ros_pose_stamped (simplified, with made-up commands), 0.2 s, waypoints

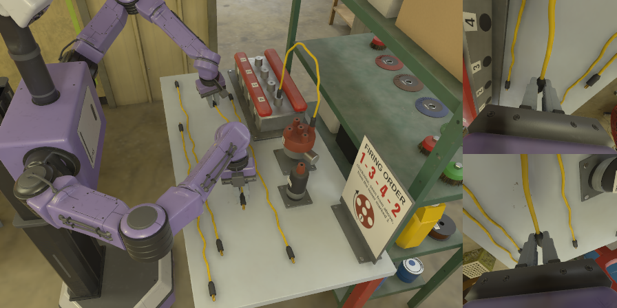R 539 -185 95, 13 -20 -97, 98 -11 15, 15. L 500 257 94, 9 21 -97, -95 -26 -15, 15. Base. Camera 416 -791 935, 10 68 -73, 99 -14 1
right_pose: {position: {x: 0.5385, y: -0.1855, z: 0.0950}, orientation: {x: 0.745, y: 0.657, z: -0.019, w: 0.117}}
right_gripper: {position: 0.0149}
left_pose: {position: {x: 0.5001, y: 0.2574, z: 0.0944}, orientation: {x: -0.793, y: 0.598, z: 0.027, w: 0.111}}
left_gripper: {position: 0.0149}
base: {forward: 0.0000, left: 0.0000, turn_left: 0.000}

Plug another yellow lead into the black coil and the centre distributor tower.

right_pose: {position: {x: 0.5418, y: -0.1857, z: 0.1318}, orientation: {x: 0.790, y: 0.602, z: 0.068, w: 0.092}}
right_gripper: {position: 0.0000}
left_pose: {position: {x: 0.5038, y: 0.2503, z: 0.1303}, orientation: {x: -0.832, y: 0.544, z: -0.063, w: 0.088}}
left_gripper: {position: 0.0000}
